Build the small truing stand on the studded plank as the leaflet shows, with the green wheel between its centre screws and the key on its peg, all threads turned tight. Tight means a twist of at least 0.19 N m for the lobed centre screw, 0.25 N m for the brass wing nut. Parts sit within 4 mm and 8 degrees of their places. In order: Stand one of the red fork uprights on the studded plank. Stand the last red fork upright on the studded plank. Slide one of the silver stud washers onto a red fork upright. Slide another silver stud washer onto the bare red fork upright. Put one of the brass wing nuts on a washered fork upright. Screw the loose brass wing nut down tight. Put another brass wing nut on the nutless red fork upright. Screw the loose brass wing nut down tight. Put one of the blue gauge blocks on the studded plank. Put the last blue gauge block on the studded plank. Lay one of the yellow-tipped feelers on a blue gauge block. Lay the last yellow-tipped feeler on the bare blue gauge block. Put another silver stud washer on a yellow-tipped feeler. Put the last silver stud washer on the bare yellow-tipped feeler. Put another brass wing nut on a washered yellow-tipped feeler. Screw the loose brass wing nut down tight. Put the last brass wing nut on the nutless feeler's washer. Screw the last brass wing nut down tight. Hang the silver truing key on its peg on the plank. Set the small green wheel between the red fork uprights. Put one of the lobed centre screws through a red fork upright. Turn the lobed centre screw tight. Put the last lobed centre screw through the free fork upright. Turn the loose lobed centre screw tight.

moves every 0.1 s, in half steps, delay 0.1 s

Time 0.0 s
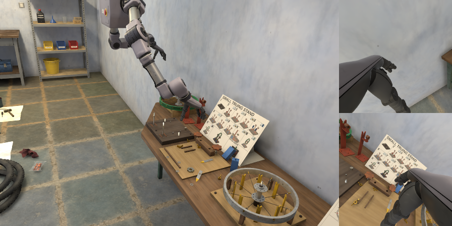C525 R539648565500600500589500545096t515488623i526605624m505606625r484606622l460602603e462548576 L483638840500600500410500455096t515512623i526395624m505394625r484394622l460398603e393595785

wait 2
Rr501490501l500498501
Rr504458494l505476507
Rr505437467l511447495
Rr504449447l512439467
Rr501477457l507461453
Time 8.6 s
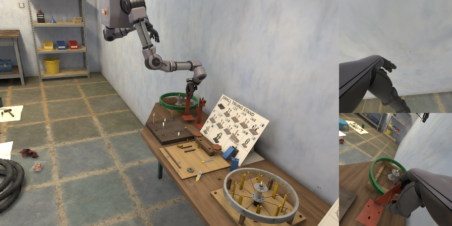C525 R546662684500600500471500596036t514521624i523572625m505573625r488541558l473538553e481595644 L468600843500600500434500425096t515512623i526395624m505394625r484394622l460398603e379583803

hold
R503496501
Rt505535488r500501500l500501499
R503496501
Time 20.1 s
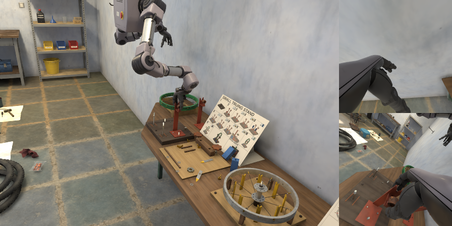C525 R523653622502600500456501590054t515512624i524581626m505581626r489540566l473538559e474574560 L498600811500600500434500425096t515512623i526395624m505394625r484394622l460398603e409583771

R498444501
R498468501
hold
hold
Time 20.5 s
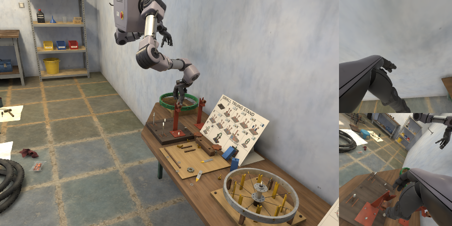C525 R523646622501600500456501590054t515512624i524581626m505581626r489540566l473538559e479566553 L498600811500600500434500425096t515512623i526395624m505394625r484394622l460398603e409583771

R500500500
R504500505t500499500i500502500m500502500
R521502521t500498500i500503500m500503500
R544508544
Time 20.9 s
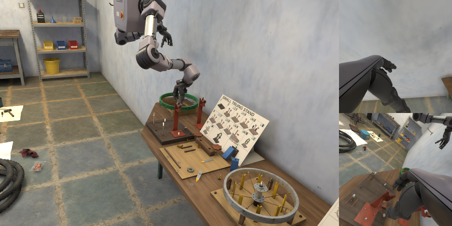C525 R524646623501600500456501590056t515511624i524583626m505583626r489540566l473538559e479569555 L498600811500600500434500425096t515512623i526395624m505394625r484394622l460398603e409583771

R565510565
R575512578500498500500
R583512585
R583512585498498501500
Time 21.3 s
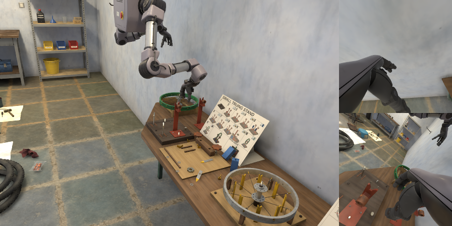C525 R539648638501600501456500590059t515510624i524584626m505584626r489540566l473538559e482590580 L498600811500600501434501425096t515512623i526395624m505394625r484394622l460398603e409583771

R582510583
R580510584
R582512583500498500500
R580512582
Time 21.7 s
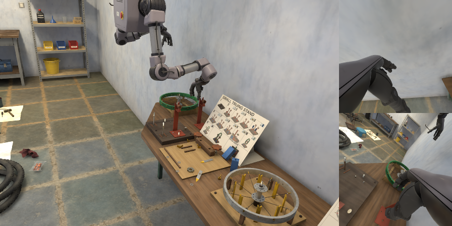C525 R556651655500600500455500589059t515510624i524584626m505584626r489540566l473538559e495599607 L498600811500600501434500425096t515512623i526395624m505394625r484394622l460398603e409583771

R573510572
R554508556
R532504532
hold
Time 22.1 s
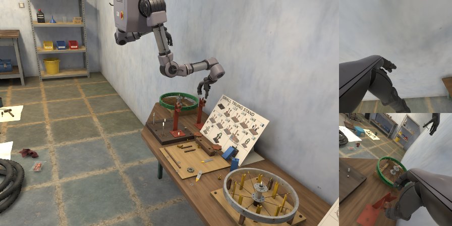C525 R567653667500600500454500589059t515510624i524584626m505584626r489540566l473538559e505598621 L498599811500600501434500425096t515512623i526395624m505394625r484394622l460398603e409583771

hold
hold
R500524500
R502546499
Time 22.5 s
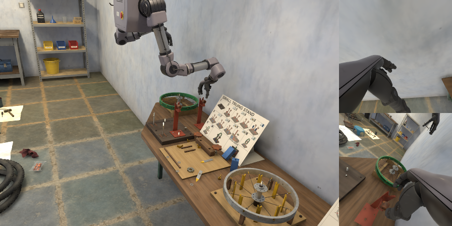C525 R568653667500600500454500589059t515510624i524584626m505584626r489540566l473538559e506598623 L498600811500600500434500425096t515512623i526395624m505394625r484394622l460398603e409583771

R500558500
R500554500
R500544500
R502528499
